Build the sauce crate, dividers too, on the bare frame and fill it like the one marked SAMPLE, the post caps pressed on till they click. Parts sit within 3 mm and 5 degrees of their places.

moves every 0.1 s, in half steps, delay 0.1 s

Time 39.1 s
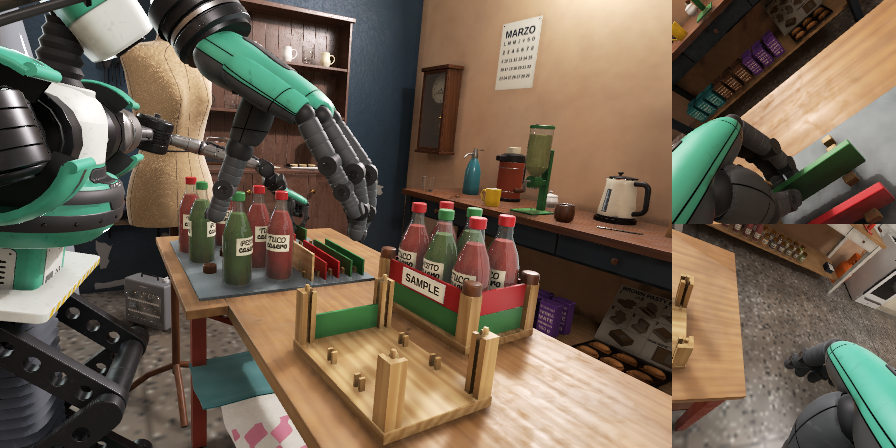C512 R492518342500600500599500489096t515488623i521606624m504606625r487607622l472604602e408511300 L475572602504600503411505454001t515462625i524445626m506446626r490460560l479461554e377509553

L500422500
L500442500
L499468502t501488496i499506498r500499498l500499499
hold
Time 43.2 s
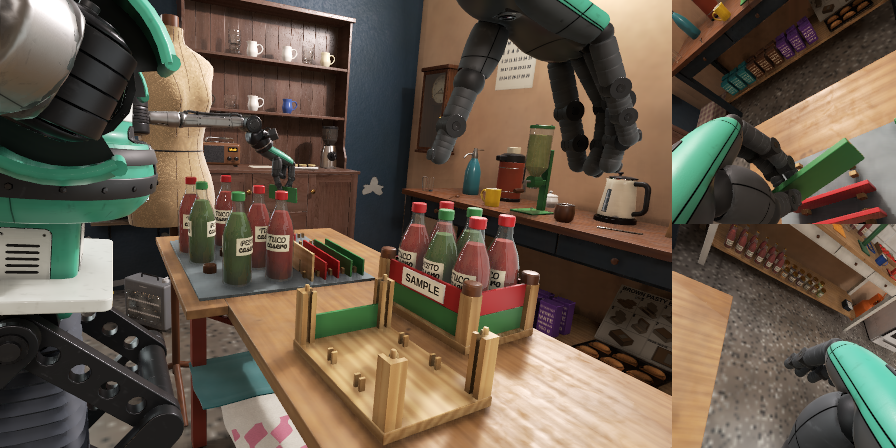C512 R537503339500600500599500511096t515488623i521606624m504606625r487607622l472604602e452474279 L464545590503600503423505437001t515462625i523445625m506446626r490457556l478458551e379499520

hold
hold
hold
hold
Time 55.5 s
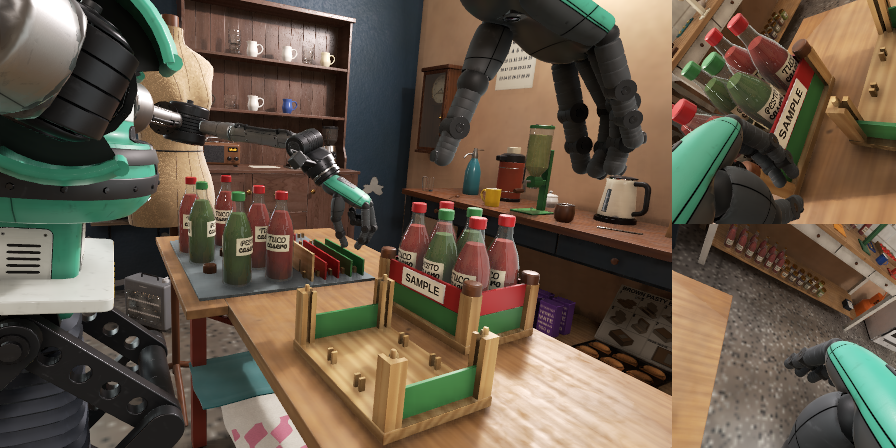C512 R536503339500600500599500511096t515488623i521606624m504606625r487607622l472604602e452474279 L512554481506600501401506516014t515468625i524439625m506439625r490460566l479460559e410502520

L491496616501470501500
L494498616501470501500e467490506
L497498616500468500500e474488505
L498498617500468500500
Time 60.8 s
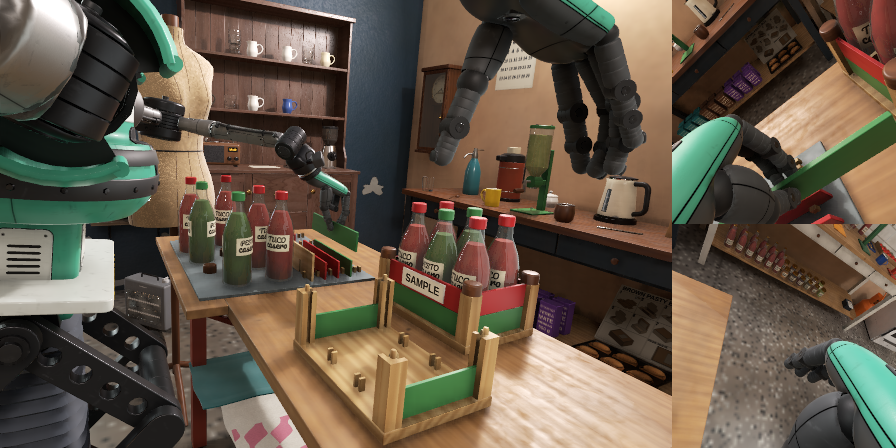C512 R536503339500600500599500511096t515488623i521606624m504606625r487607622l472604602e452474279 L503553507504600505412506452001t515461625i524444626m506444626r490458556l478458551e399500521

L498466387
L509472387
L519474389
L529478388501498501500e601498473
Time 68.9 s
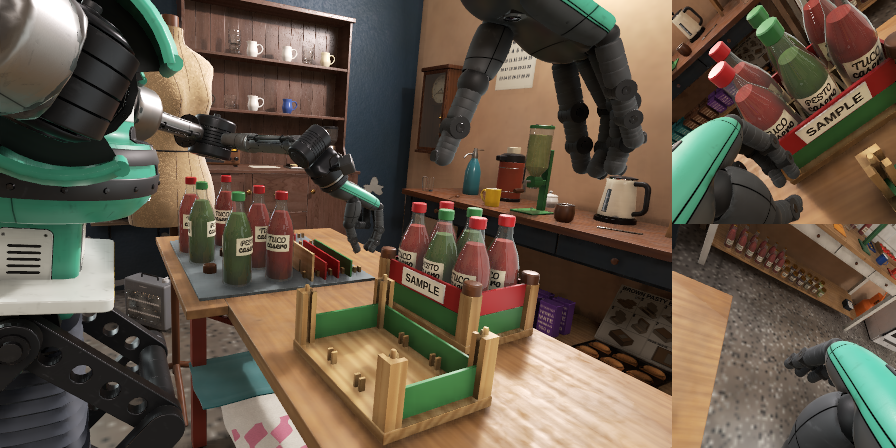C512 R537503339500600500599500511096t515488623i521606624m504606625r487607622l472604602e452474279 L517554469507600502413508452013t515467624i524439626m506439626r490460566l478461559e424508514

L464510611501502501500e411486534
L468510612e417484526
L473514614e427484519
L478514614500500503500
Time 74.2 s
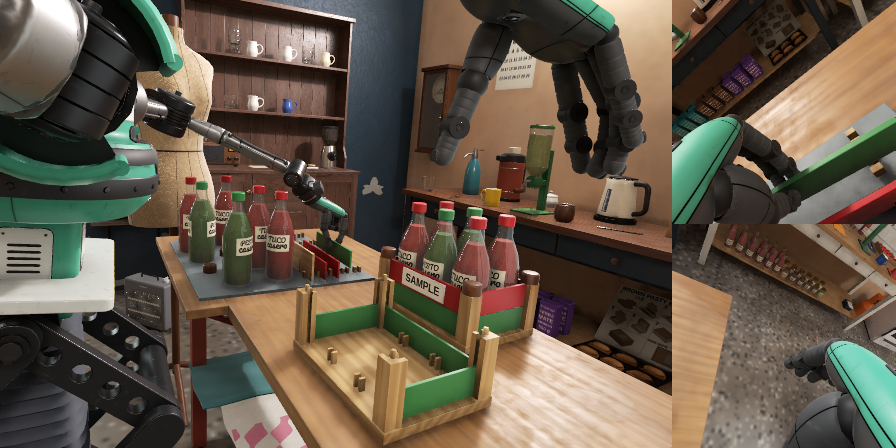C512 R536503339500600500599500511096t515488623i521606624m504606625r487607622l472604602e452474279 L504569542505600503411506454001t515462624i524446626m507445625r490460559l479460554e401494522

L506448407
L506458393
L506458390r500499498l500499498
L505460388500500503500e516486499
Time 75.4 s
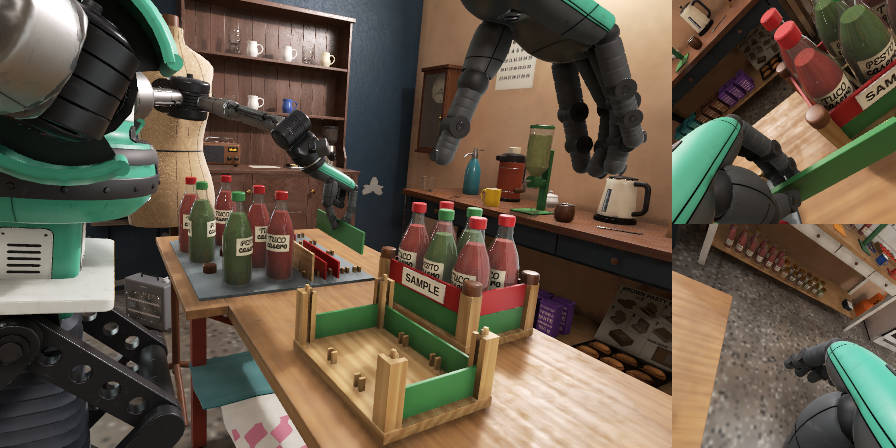C512 R536503339500600500599500511096t515488623i521606624m504606625r487607622l472604602e452474279 L507546475504600506412506452001t515462624i524446626m507445625r490457556l478458551e420486517

L506482384
L506486384
L505488383501500501500e589490443
L505492383e588490433
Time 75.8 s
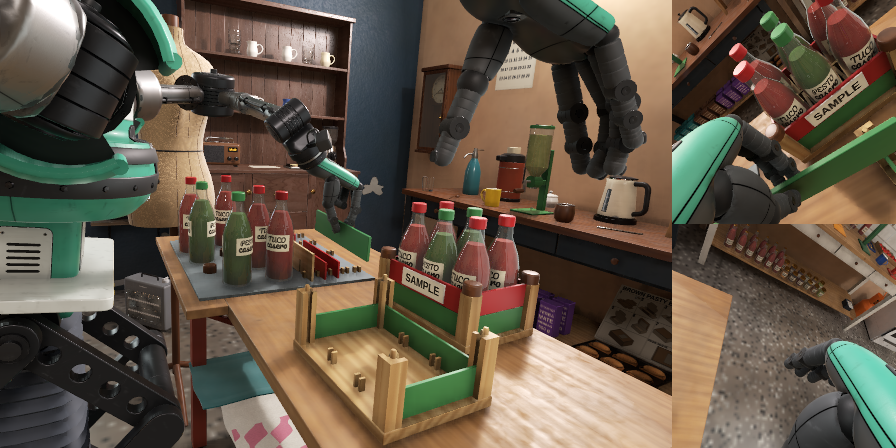C512 R537503339500600500599500511096t515488623i521606624m504606625r487607622l472604602e452474279 L507543454503600506413506452001t515462624i524446626m507445625r490457556l478458551e438484507

L505496383e586494422
L505496383e579496415
L502500383501498501500
L503500384
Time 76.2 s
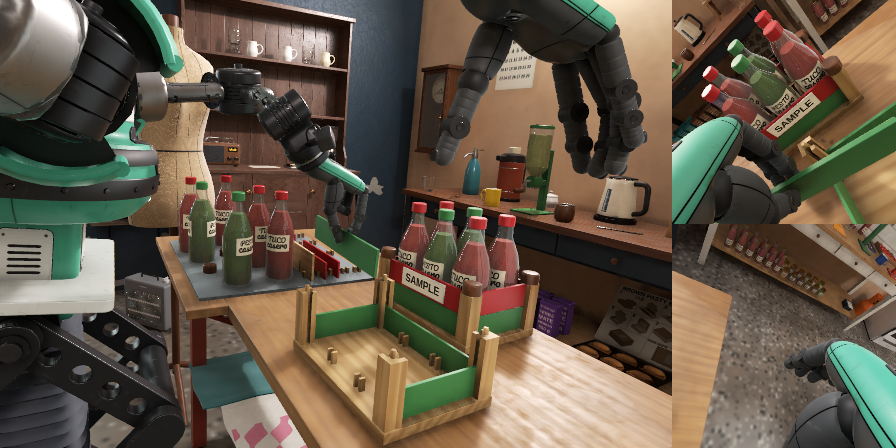C512 R537503339500600500599500511096t515488623i521606624m504606625r487607622l472604602e452474279 L508543427503600507413506451001t515462624i524446626m507445625r490457556l478458551e454483490

L503502384
L506508390
L504518403e536542413
L502530435e521556444
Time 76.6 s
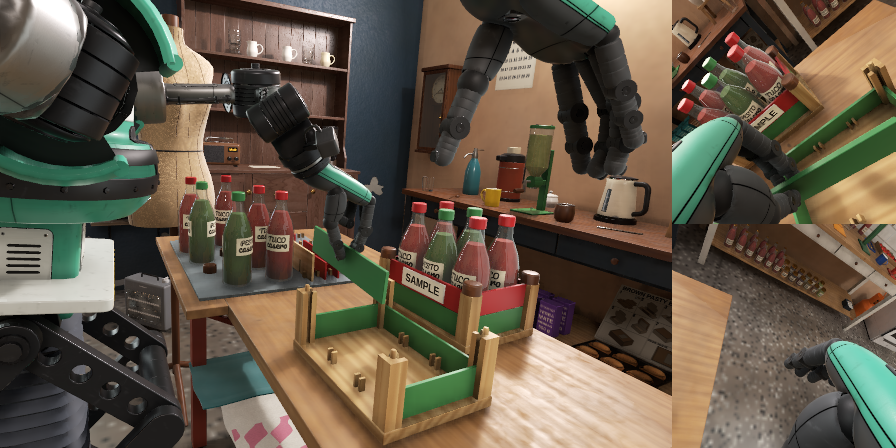C512 R537503339500600500599500511096t515488623i521606624m504606625r487607622l472604602e452474279 L509544407502600508413506451001t515462624i524446626m507445625r490457556l478458551e464488470

L499538470e508558473
L500528494e502536493
hold
hold
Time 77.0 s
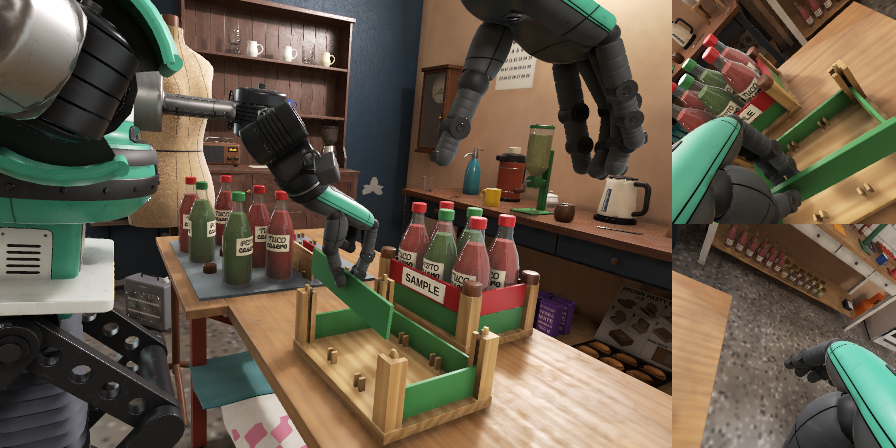C512 R537503339500600500599500511096t515488623i521606624m504606625r487607622l472604602e452474279 L509550401502600508413506451001t515462624i524446626m507445625r490457556l478458551e465496467

Lt503489497i498506497r500499500
L499500499
L497502500501496499500
L499504501503494497500
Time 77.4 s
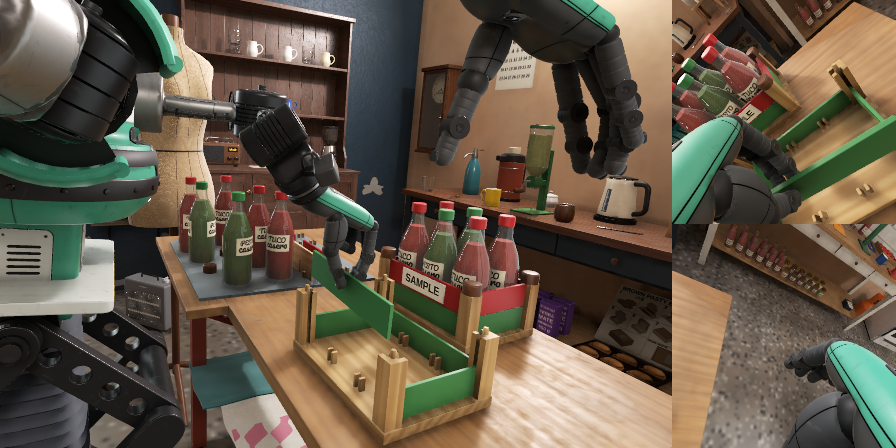C512 R537503339500600500599500511096t515488623i521606624m504606625r487607622l472604602e452474279 L509550400502600508413506451001t515462624i524446625m507445625r490457556l478458551e465496466

L499506501502494496500
L500504500502494496500e500516494
L499502499
hold
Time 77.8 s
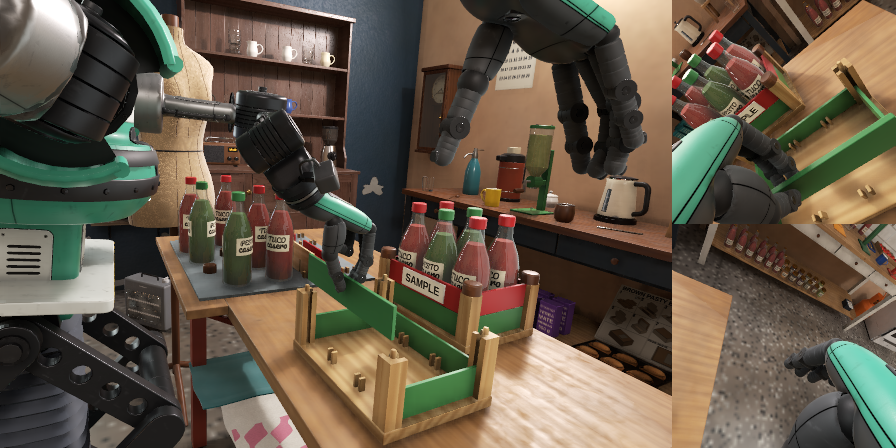C512 R537503339500600500599500511096t515488623i521606624m504606625r487607622l472604602e452474279 L509551401504599509416509447001t515462624i524446625m507445625r490457556l478458551e466498465

hold
hold
L501500501501502501500
L501500501503502506500
L500502500503502509500
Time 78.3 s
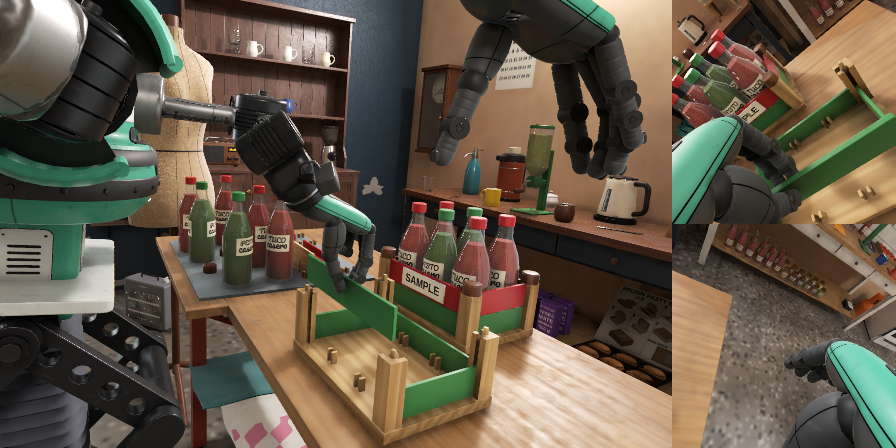C512 R537503339500600500599500511096t515488623i521606624m504606625r487607622l472604602e452474279 L509552401503599510415508448001t515462624i524446625m507445625r490457556l478458551e466498465

L500504497501502507500
L500510500
L500514500
L500514500500502500500
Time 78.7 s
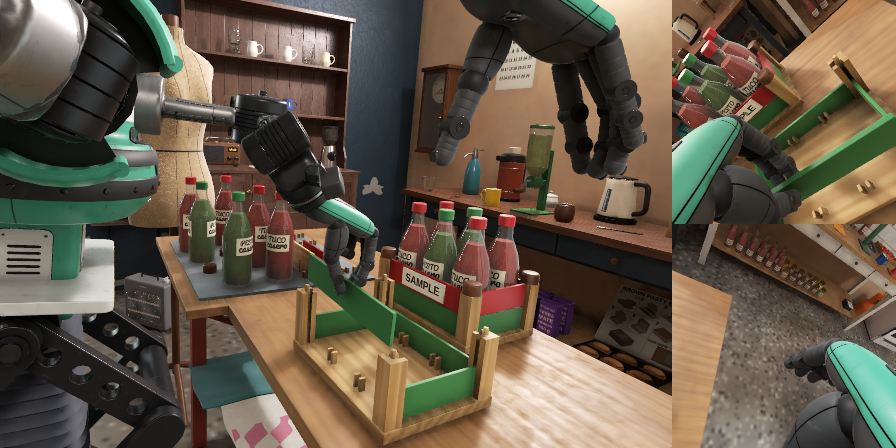C512 R537503339500600500599500511096t515488623i521606624m504606625r487607622l472604602e452474279 L509553401500599511414506448001t515462624i524446625m507445625r490457556l478458551e466499464

L500512500e497520500
L500510500e496526501
L500510500e497524500
L500510500e497516500
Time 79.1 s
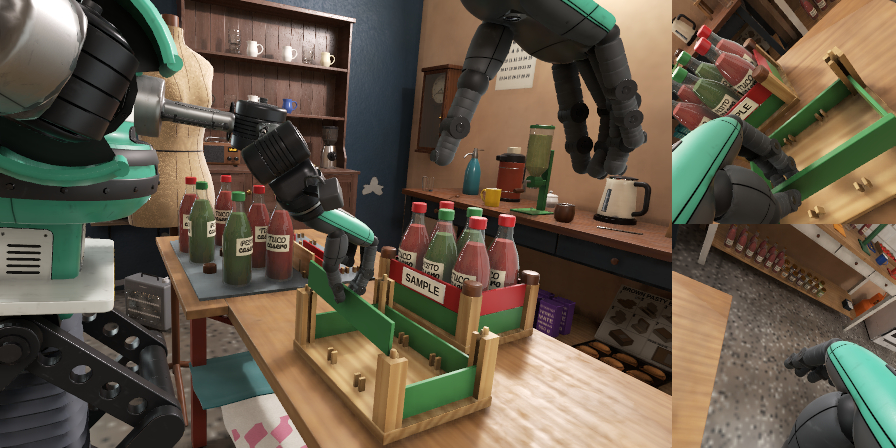C512 R537503339500600500599500511096t515488623i521606624m504606625r487607622l472604602e452474279 L509556400500599511414506449001t515462624i524446625m507445625r490457556l478458551e465503464

L499510501e499510499
L500508500
L500508500
L500504500497500500500
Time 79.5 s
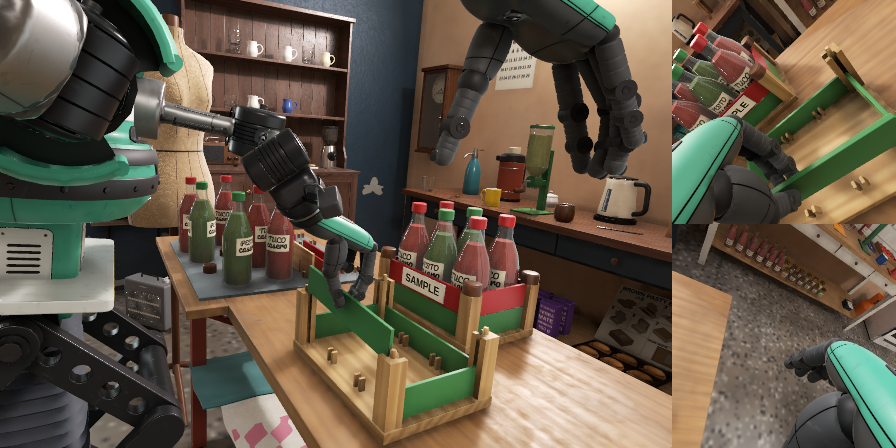C512 R537503339500600500599500511096t515488623i521606624m504606625r487607622l472604602e452474279 L509558401500599511414506449001t515462624i524446625m507445625r490457556l478458551e465505464

L500506500496500498500e496518504
L499508501494500497500e493526507
L497512500e493526507
L499512501497500497500e494518508
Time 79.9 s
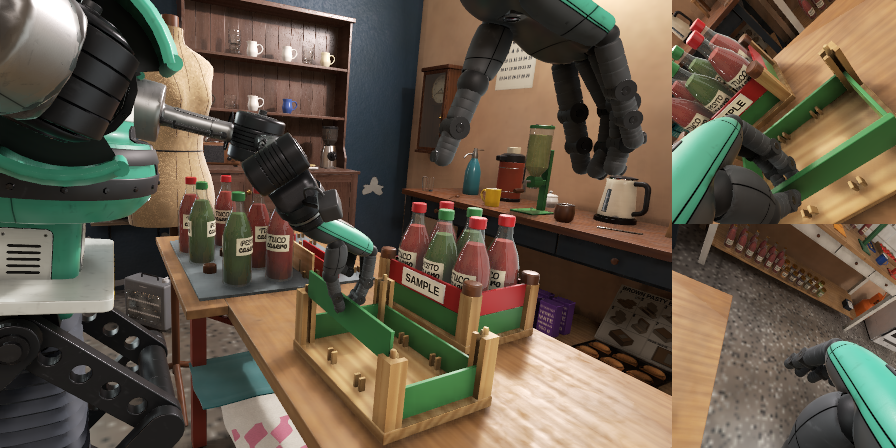C512 R537503339500600500599500511096t515488623i521606624m504606625r487607622l472604602e452474279 L509559401501600508414505449001t515462624i524446625m507445625r490457556l478458551e464509466

L499512501497500497500
L499508501
hold
hold
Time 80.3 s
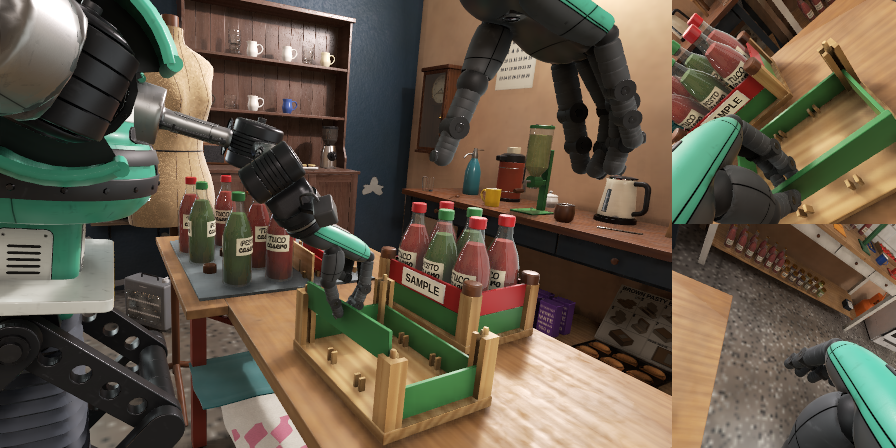C512 R536503339500600500599500511096t515488623i521606624m504606625r487607622l472604602e452474279 L509562401502600507414506449002t515462624i524446625m507445625r490457556l478458551e463511467

hold
L500488500
L500476500
L500470500
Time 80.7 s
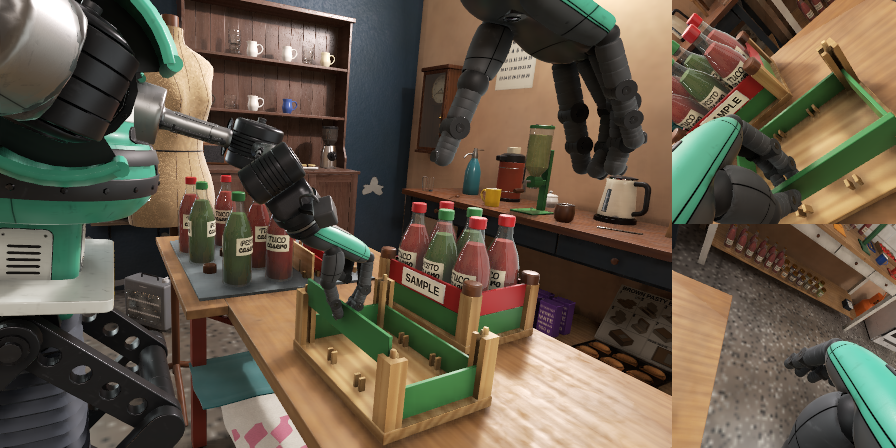C512 R537503339500600500599500511096t515488623i521606624m504606625r487607622l472604602e452474279 L509560401502600507414506449002t515462624i524446625m507445625r490457556l478458551e463510467

L500470500
L500472500
L500476500
L500484500
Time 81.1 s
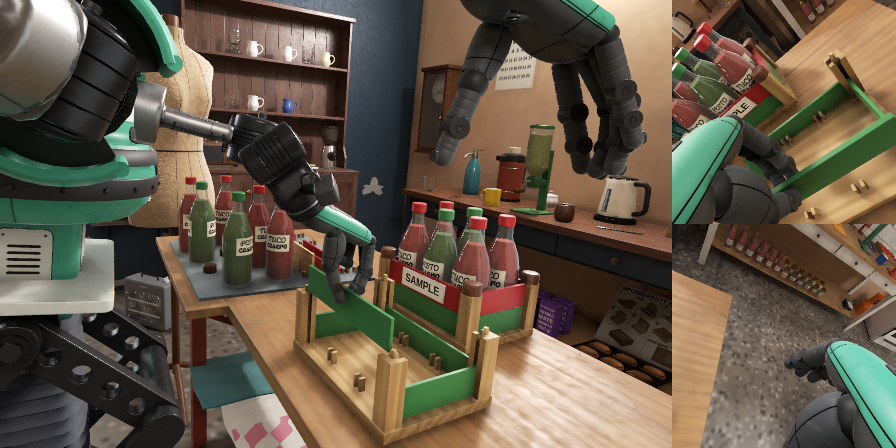C512 R537503339500600500599500511096t515488623i521606624m504606625r487607622l472604602e452474279 L509554401502600507414506449002t515462624i524446625m507445625r490457556l478458551e464508467

hold
hold
hold
L500498500501500501500
L501496499504500504500
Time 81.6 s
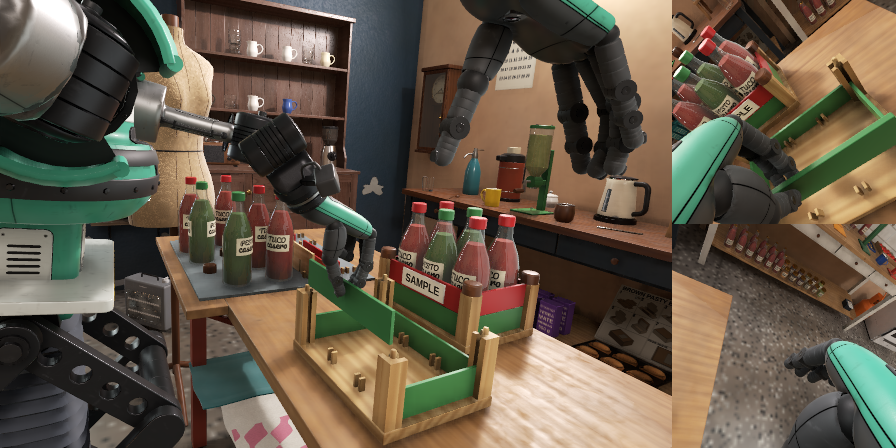C512 R537503339500600500599500511096t515488623i521606624m504606625r487607622l472604602e452474279 L509553401502600508414505449002t515462624i524446625m507445625r490457556l478458551e464507467

L501494499507498504500
L501496499507498504500
L500502497504500504500
L500510500
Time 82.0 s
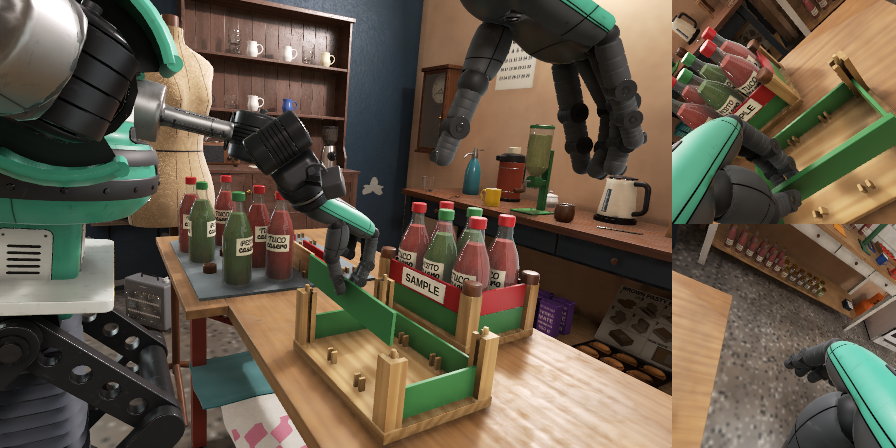C512 R537503339500600500599500511096t515488623i521606624m504606625r487607622l472604602e452474279 L509553401498599511414505449002t515462624i524446625m507445625r490457556l478458551e465507464

L500514500
L499514501
L500512500
L500512500
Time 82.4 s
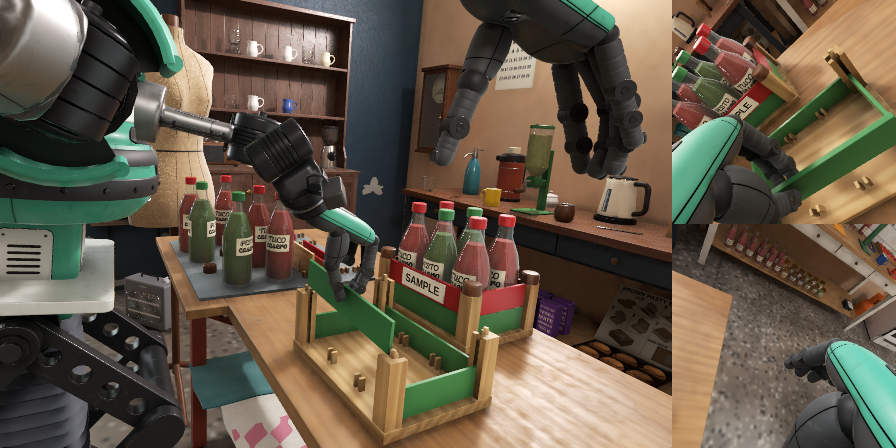C512 R537503339500600500599500511096t515488623i521606624m504606625r487607622l472604602e452474279 L509556401498599512414504449002t515462624i524446625m507445625r490457556l478458551e464508464

L500510500
L500510500e500496500
L500508500
L500506500t502489496i499505498
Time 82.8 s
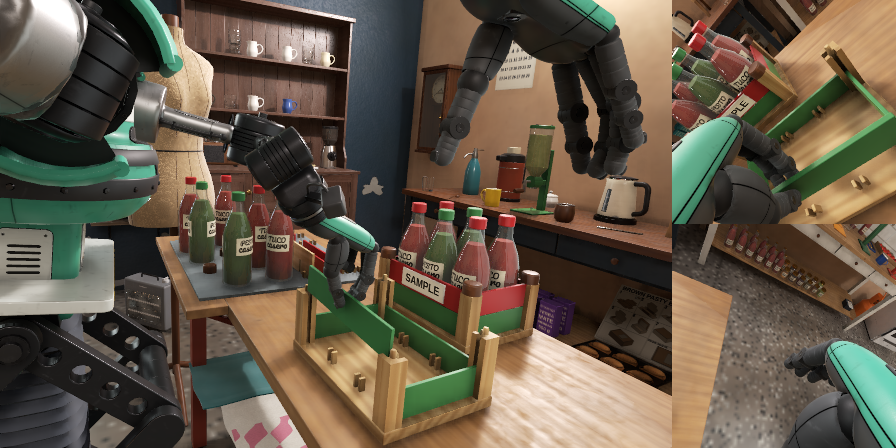C512 R537503339500600500599500511096t515488623i521606624m504606625r487607622l472604602e452474279 L509558401498599512414504449002t515462624i524446625m507445625r490457556l478458551e464508464

L499506499499500499500
L500506500497500497500
L499508501494500497500
L499510501
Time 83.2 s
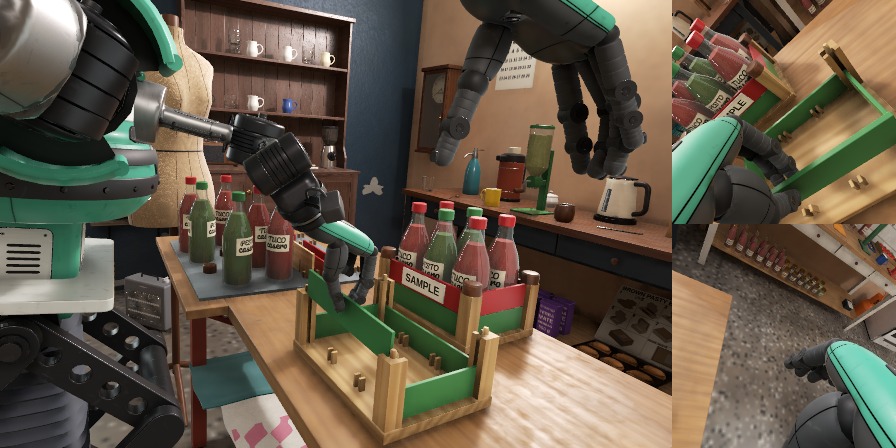C512 R537503339500600500599500511096t515488623i521606624m504606625r487607622l472604602e452474279 L509559401499600510414505449001t515462624i524446625m507445625r490457556l478458551e464509465

L497512503496500498500
L499512501497500497500
L499508501497500497500
hold
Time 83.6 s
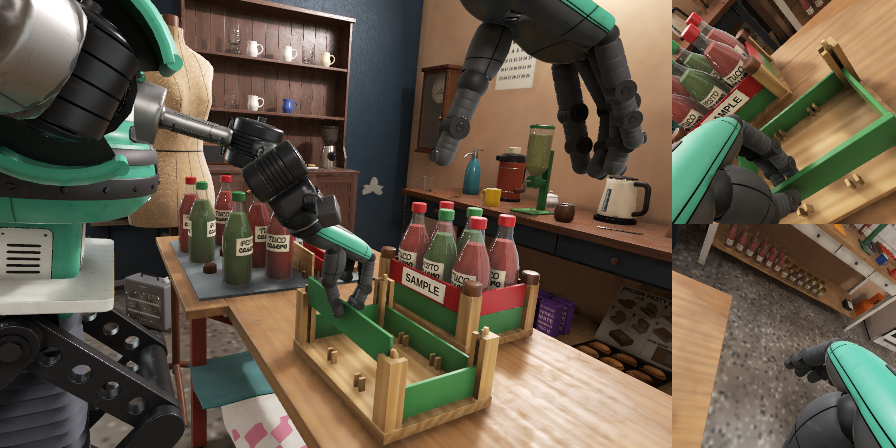C512 R537503339500600500599500511096t515488623i521606624m504606625r487607622l472604602e452474279 L509562401501600507414505449001t515462624i524446625m507445625r490457556l478458551e463510466

hold
hold
L500518500e494520500
L500538500e489542500
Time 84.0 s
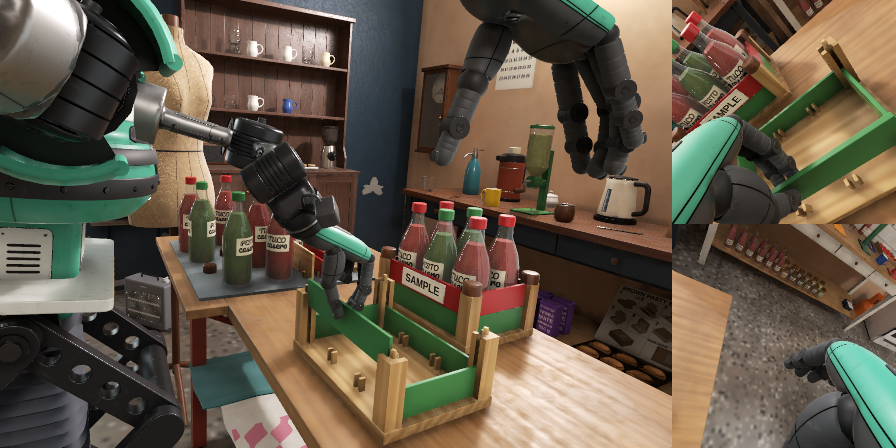C512 R537503339500600500599500511096t515488623i521606624m504606625r487607622l472604602e452474279 L509563401501600507414505449001t515462624i524446625m507445625r490457556l478458551e463512466

L499552501499500499500e483554500
L499554501e480554499
L499552501e477552497
L499546501500500497500e477550497
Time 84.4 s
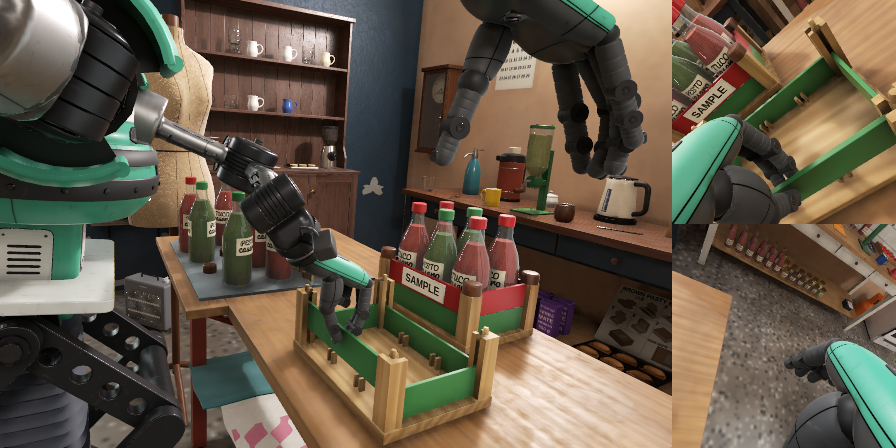C512 R537503339500600500599500511096t515488623i521606624m504606625r487607622l472604602e452474279 L509574401502600507414505449001t515462624i524446625m507445625r490457556l478458551e459523466

L500534500e480538497
L500522500t501492498i499504499e486526497
L500510500t500497499i500501499m500502499
Lt500501500i500499500m500499500
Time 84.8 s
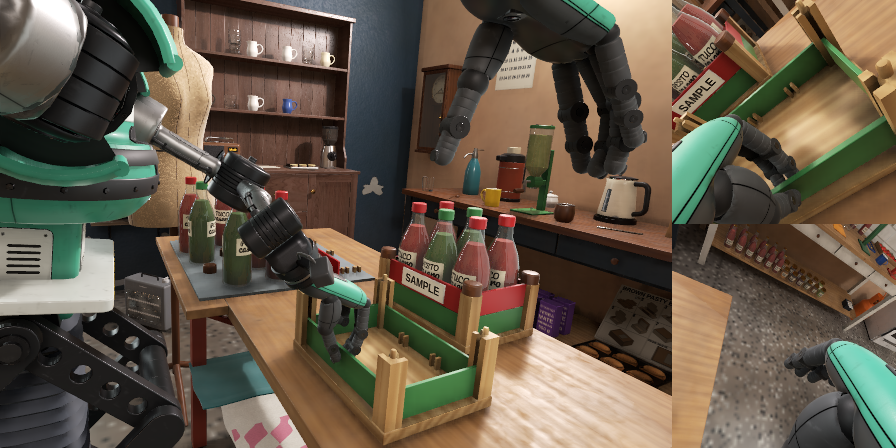C512 R537503339500600500599500511096t515488623i521606624m504606625r487607622l472604602e452474279 L509579401503600507414506449003t515463624i524445625m507445625r490457556l478458551e456529465

Lt500501500m500498500
Lt500502500i500498500m500498500
Lt500502500i500497500m500497500
Lt500504500i500496500m500496500
Lt500503500i500496500m500496500r500501502l500501501
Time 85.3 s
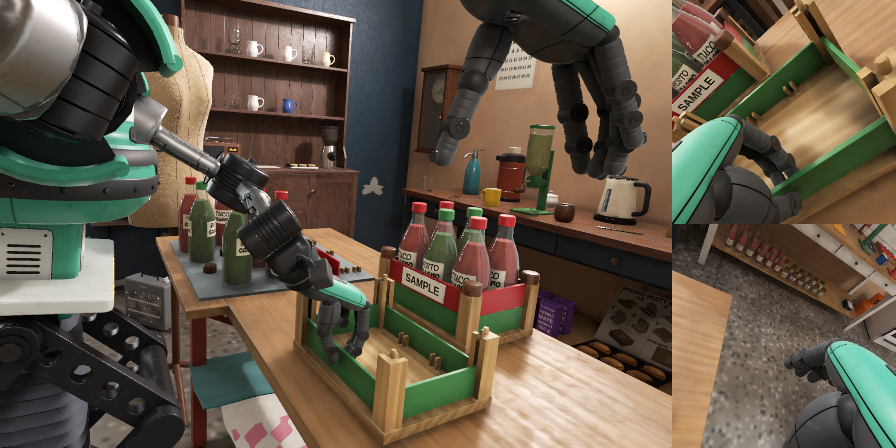C512 R537503339500600500599500511096t515488623i521606624m504606625r487607622l472604602e452474279 L509579401503600507414506449011t515467624i524441625m507441625r490457556l478458551e456529465

Lr500502506l501502505
Lr500501504l500501504
Li499499500r500503504l501501506
Lr500502504
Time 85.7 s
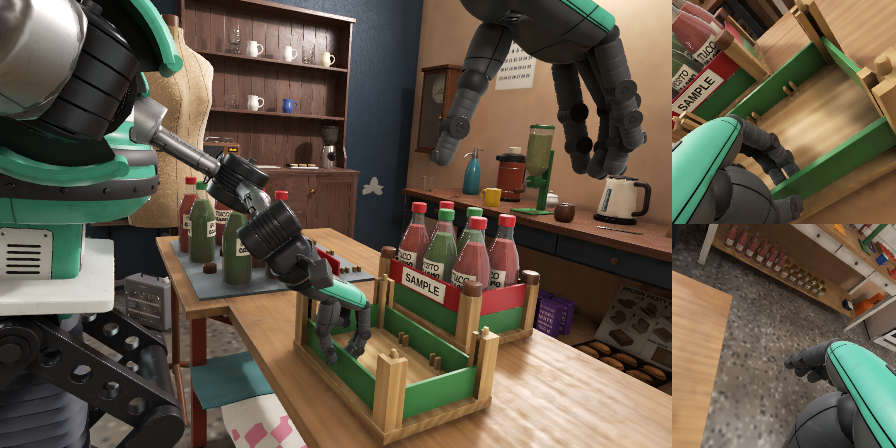C512 R537503339500600500599500511096t515488623i521606624m504606625r487607622l472604602e452474279 L509579401503600507414506449013t515468624i524439625m507439625r490459561l478460555e456529465

Ll501501504
Ll500500502
Lr500500502
L500494500r500499502
L500472500
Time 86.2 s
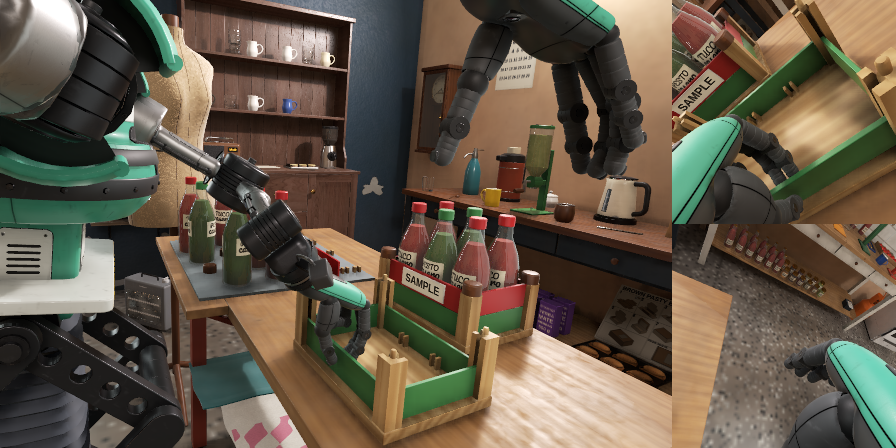C512 R537503339500600500599500511096t515488623i521606624m504606625r487607622l472604602e452474279 L509579401503600507414506449014t515468624i523439625m507439625r490461565l478461559e456528465

L500446500
L500418503
L498398510e521450516
L501394530e526418536
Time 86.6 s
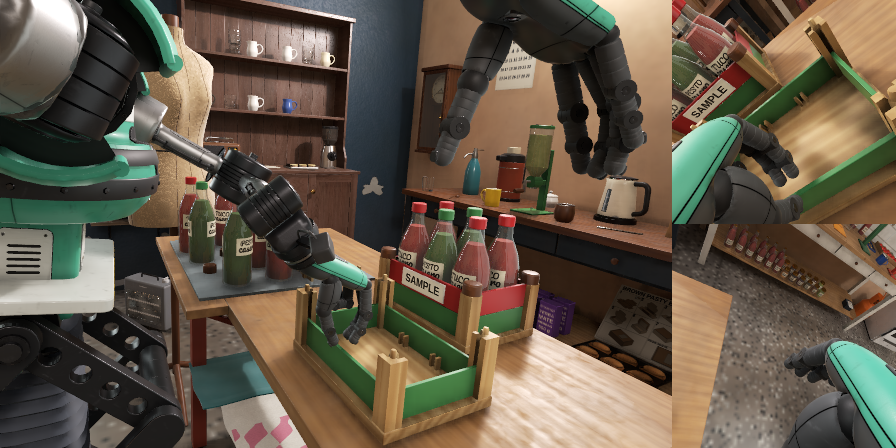C512 R537503339500600500599500511096t515488623i521606624m504606625r487607622l472604602e452474279 L509567402503600506414506449014t515468624i523439625m507439625r490460566l478461559e459523467

L500404552501502501500e520398556
L499428581503502503500e501396576
L498454600503500503500e478416590
L500478613503500503500e458450592
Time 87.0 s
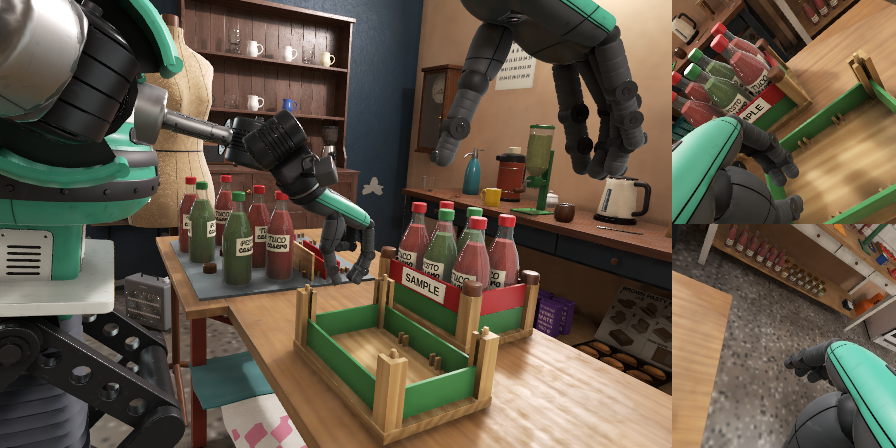C512 R537503339500600500599500511096t515488623i521606624m504606625r487607622l472604602e452474279 L509549414503600508414506450014t515468624i523439625m507439625r490460566l478461559e459503481

L497492616503500503500e445478590
L498500617503500503500e438488586
L499500616503500503500e433488580
L499498616504502502500
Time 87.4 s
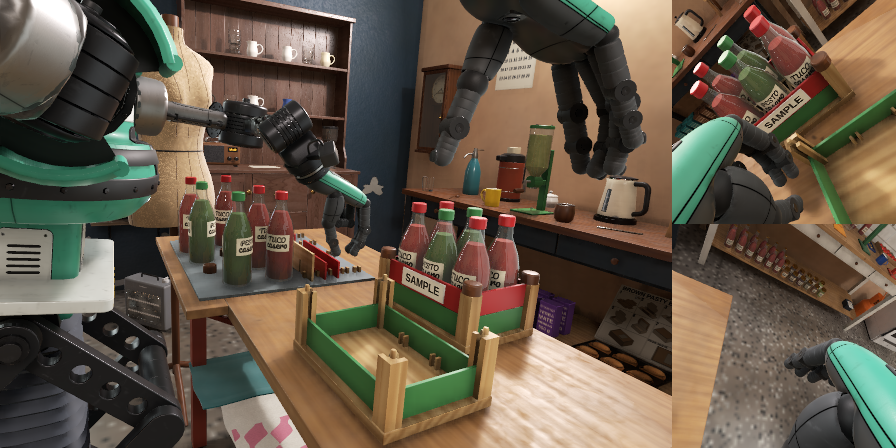C512 R536503339500600500599500511096t515488623i521606624m504606625r487607622l472604602e452475279 L509547438501600509414506450014t515468624i523439625m507439625r490460566l478461559e447500499

L498498615504502502500
L498500615
L498500615503500503500
L494500616504500502500
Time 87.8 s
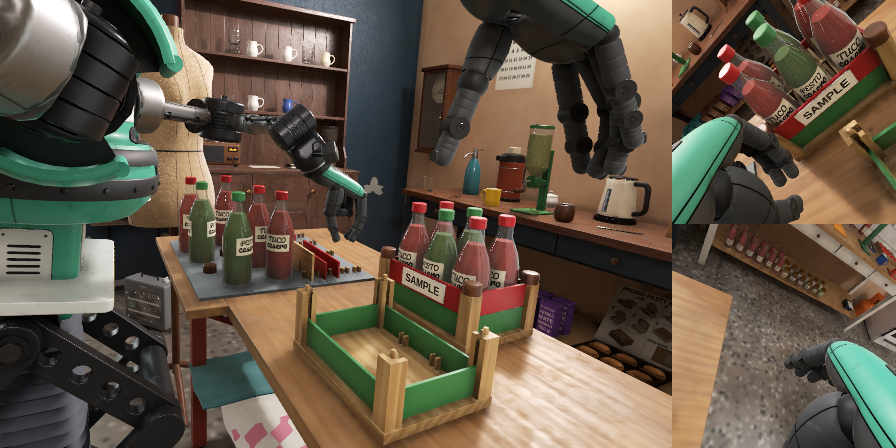C512 R536503339500600500599500511096t515488623i521606624m504606625r487607622l472604602e452474279 L508547461500599511413506451014t515468624i523439625m507439625r490460566l478461559e431499512

L490502614504500502500
L484502614504500502500
L478502614504500502500
L471504612504502502500
